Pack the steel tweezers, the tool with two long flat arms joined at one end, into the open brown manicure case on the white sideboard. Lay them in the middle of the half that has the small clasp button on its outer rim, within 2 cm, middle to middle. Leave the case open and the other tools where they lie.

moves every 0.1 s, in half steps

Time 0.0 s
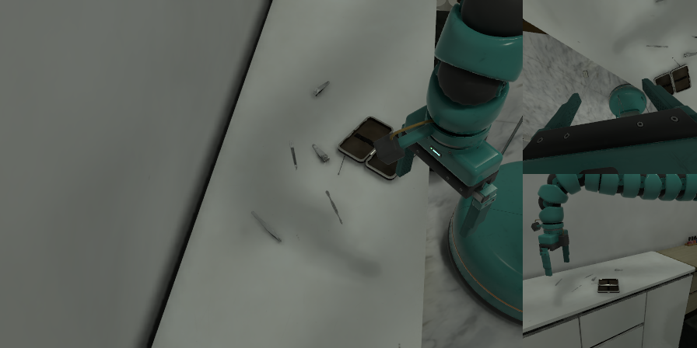C552 R544655353500600500447500585110e577583398

R503498503500500500494
R491496503497496503500
R474496508494492508483
R450500514491486514500
R432502521488478517484
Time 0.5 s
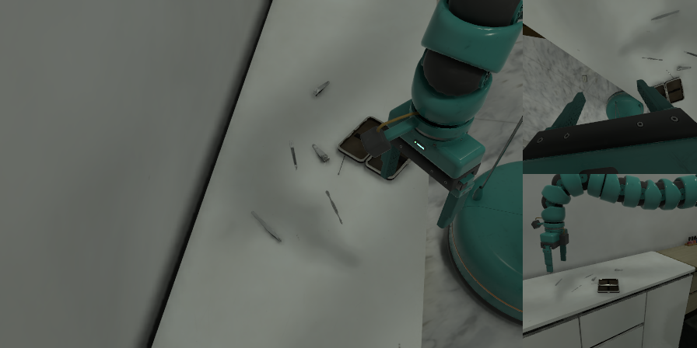C552 R536655355493600495440500580083e576590401

R422500522484474521500
R424504528481474521488
R426502529481474521500
R426504532480474519488
R426504532478474518500
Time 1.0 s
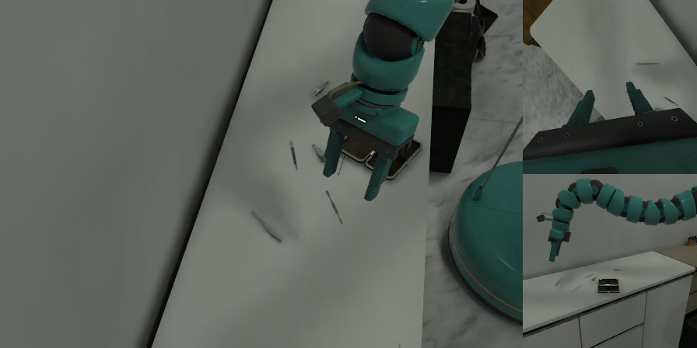C552 R515656363479594475423500563058e568604416

R427510533478472518500
R426506529475472518500
R428510532476474515500
R428510532476474512500
R431510529477474511500
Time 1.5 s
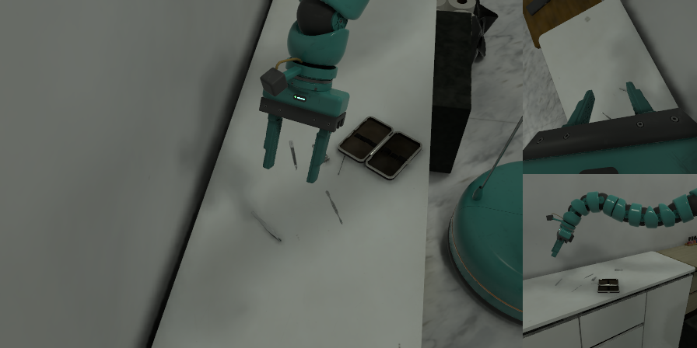C552 R495658371477583450409500542058e556612435

R443510524479478509500
R458508520481484507500
R477504514490492504500
R493498504496496501500
hold
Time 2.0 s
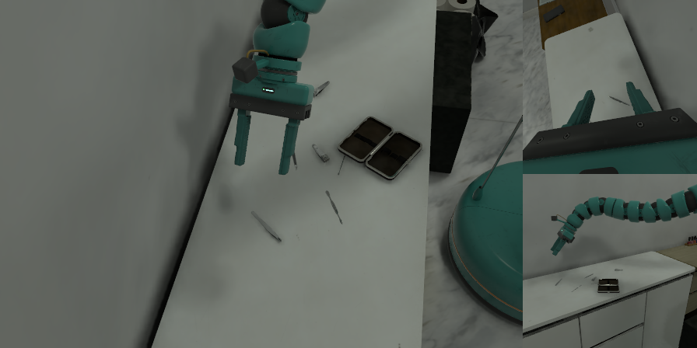C552 R486660375479577439405500532058e547611444

hold
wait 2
R504498499
R507496499
hold
hold
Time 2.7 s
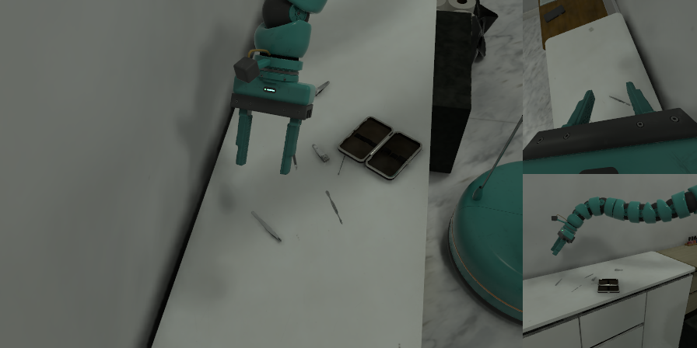C552 R487660375479577439405500532058e547612444

hold
R503500497
R504510499e499512499
R504524499e499528499
R503540500e499540499
R500548500e497544500
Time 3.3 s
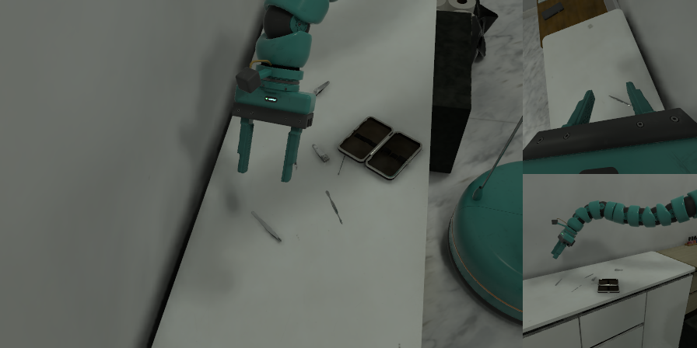C552 R487664375480577439405500532058e547617444

R501556501e499548501
R503552500e499546501
R503546500e497544500
R501542499e497542500
R501542499e499542499
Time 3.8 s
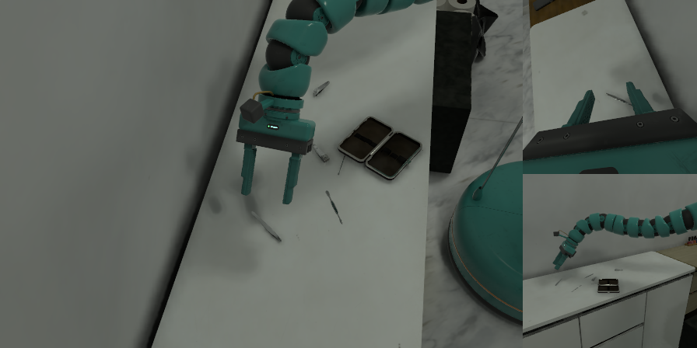C552 R487680375480577439405500532058e547630444

R503542500e497542500
R503540500e499542501
R503540500e497542500
R503534497e499540499
R501522499e500528500
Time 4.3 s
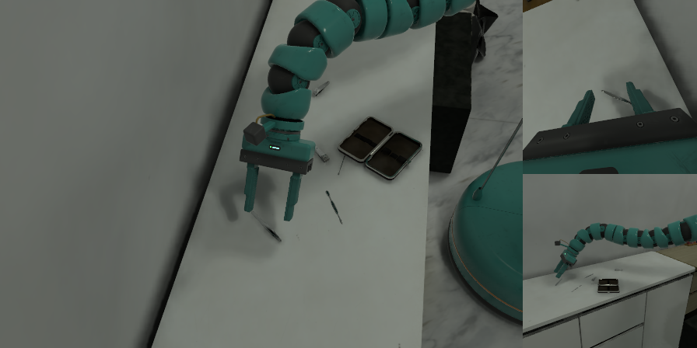C552 R487691375479577439405500532058e548642444

R503508500e499510499
Re500498500
hold
hold
hold
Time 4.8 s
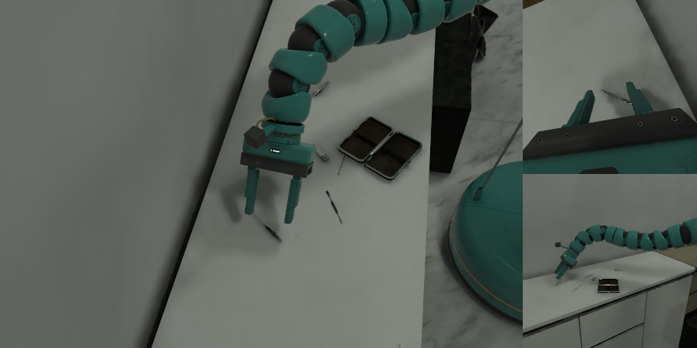C552 R487692375479577439405500532058e548644444

R500518500500498500500
R500534500500496500500
R500538500
R501530501
R504524502
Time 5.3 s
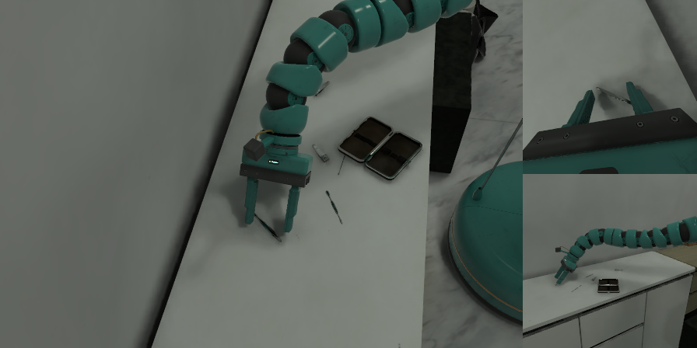C552 R487700375481577439405501530058e546644444

R503512500500498503500
R504506499
R504502499500500500500
hold
hold
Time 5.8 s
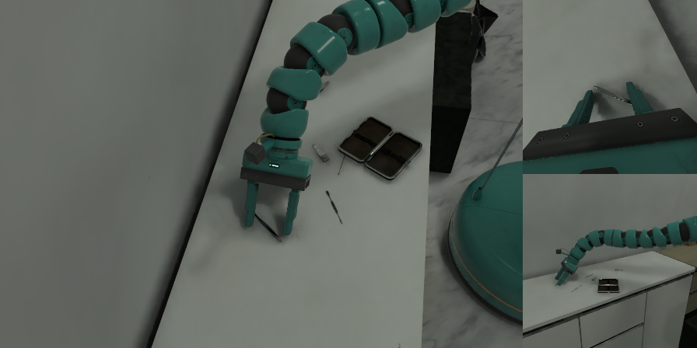C552 R486702375480576439405500530058e546644444

R504502499
R504504499
R504506499
hold
hold
R504506499500500500460
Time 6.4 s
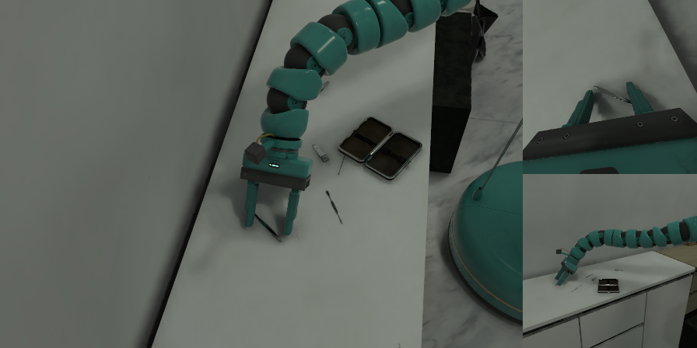C552 R486702375480576438405500530058e546644444

R504506499500500500460
R504506499501500499460
hold
R504506499500500500472
hold
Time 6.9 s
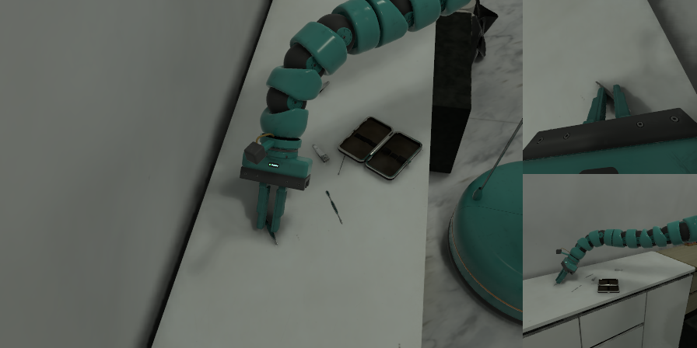C552 R486702375480576438405500530015e546645445

hold
hold
R506500497
R506490497
R504476499
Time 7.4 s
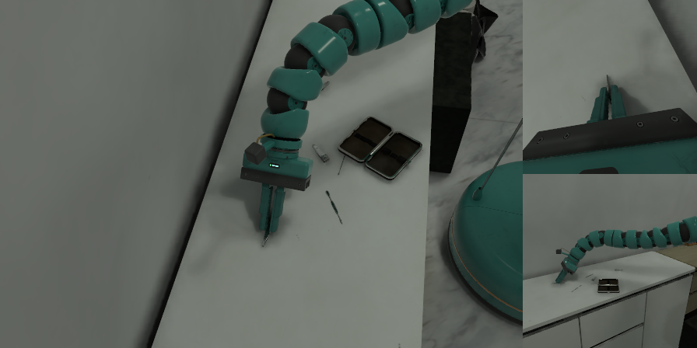C552 R486702375480576438405500530007e546645444

R503460500
R503462500
R503480500
hold
hold
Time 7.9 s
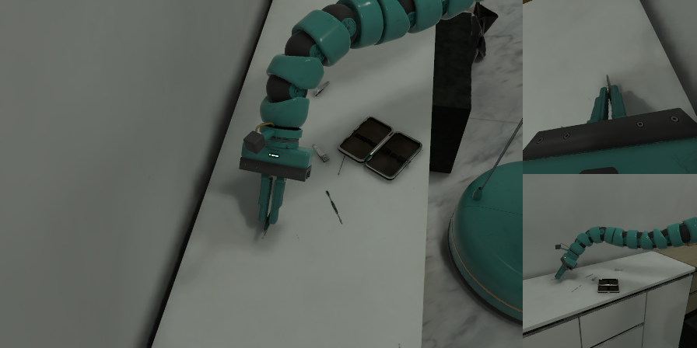C552 R487695375480576438405500530007e546644445

hold
hold
R517498506501502499500
R531496515503506500500
R542494524501508501500
R549496528500510500500
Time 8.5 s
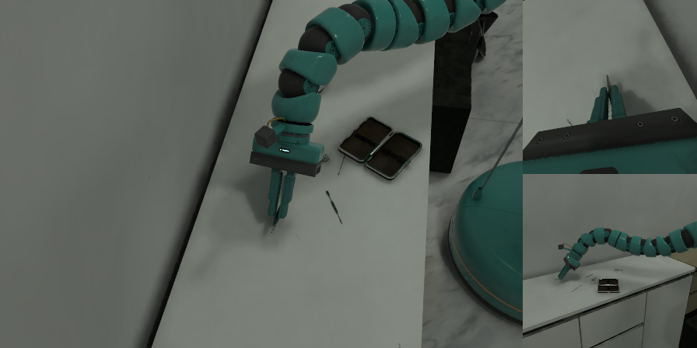C552 R492694378478577440406499534007e553652447

R556496530500512500500
R563496531500514500500e572550501
R571498537500514500500e588546491
R581492548499520499500e605544486
R585494555499522499500e605542492
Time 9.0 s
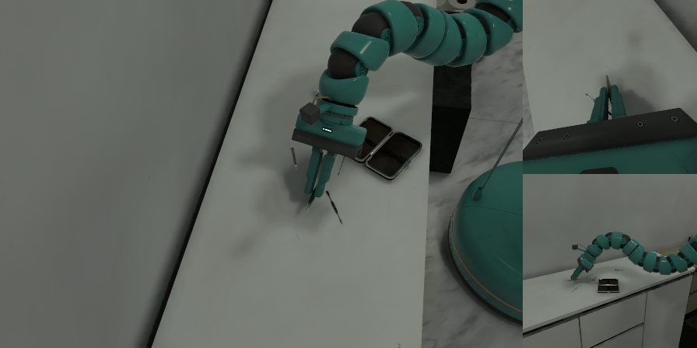C552 R509693388470577443411499546007e574666447

R585500552501520499500
R583502550501520499500
R585504549501520499500
R585502549501518499500
R581500545501516499500
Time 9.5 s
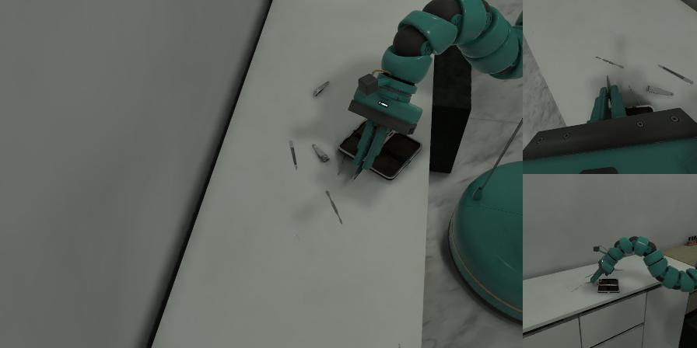C552 R529693401461577449420500560007e599676449

R571504540500516500500
R557512534501512499500
R542520524501506499500
R522524509
R510526502
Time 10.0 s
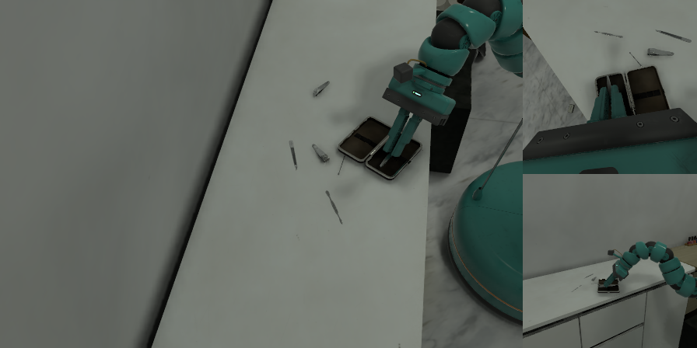C552 R544696410456577453427500568007e613681454

R504516499
R501506499
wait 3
R503498500
R503498500500500500511
hold
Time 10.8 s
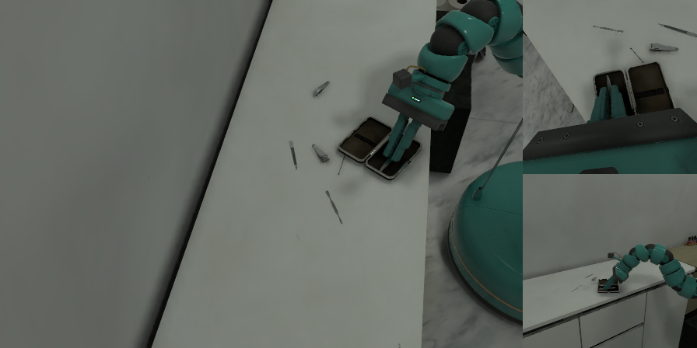C552 R544700410457577453427500568007e614682454

hold
hold
hold
hold
R504494499
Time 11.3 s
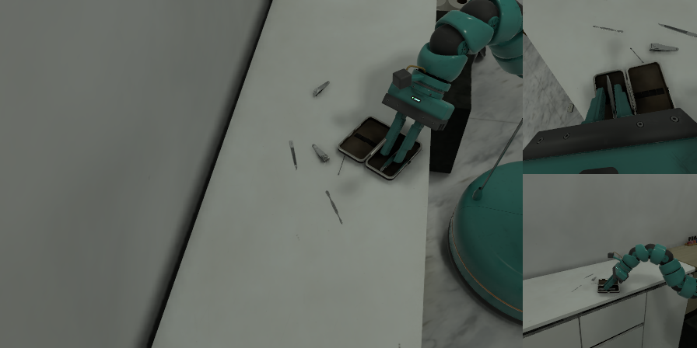C552 R544700410457577453427500568018e614682454

R504482499
R503472500500500500508
R501472499
R504476499
R504478499
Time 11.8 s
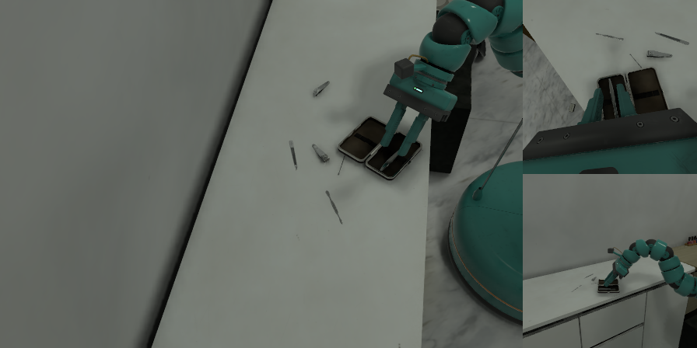C552 R544694410457577453427500568026e611679453

R503476500
R500476500e498484486
R500476500e505480476
R500474497499500501500e514472462
R496470498498502504500e530452439
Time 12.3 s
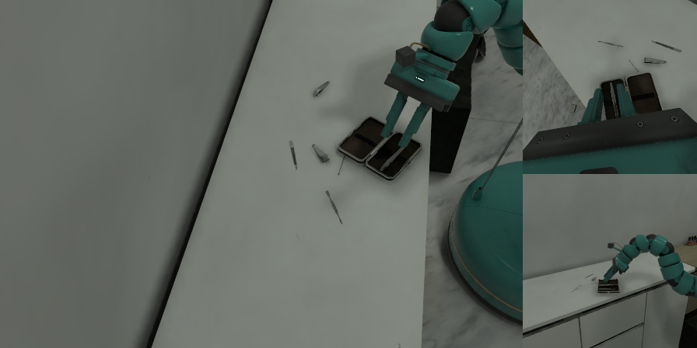C552 R543687410456576453427500568026e612674448

R501474499501500501524e545430422
R506476500501500499500e546410421
R506474500e540400435
R506468500e531402451
R504466499e521412467
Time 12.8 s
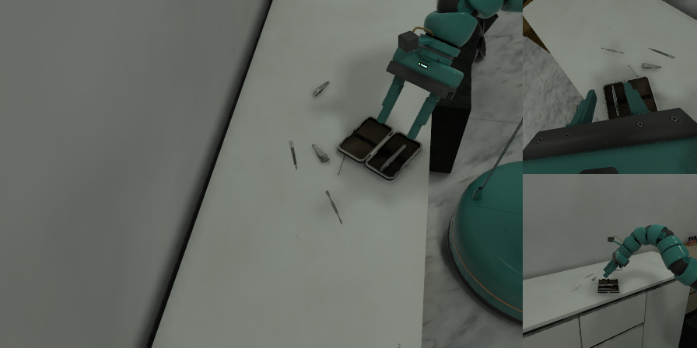C552 R544680410456577453427501568050e622651430

R504472499503500500500e512428478
R503480500e509454489
hold
R503500500
hold
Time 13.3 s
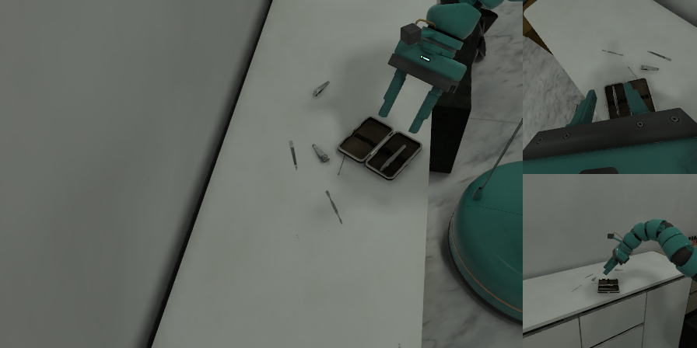C552 R544677410456577453427500568050e624641427

hold
hold
hold
hold
hold
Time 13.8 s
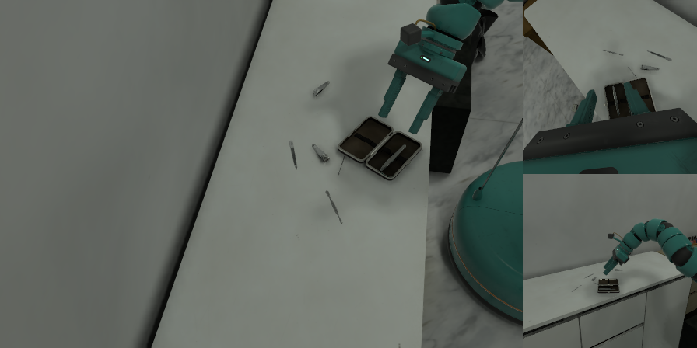C552 R544677410456577453427500568050e624641427

hold
hold
hold
hold
hold
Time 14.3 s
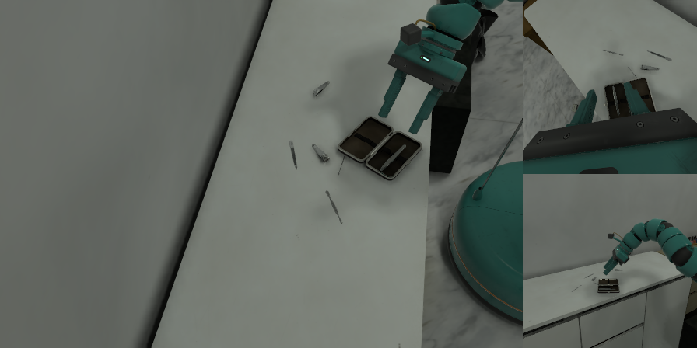C552 R544677410456577453427500568050e624641427

done
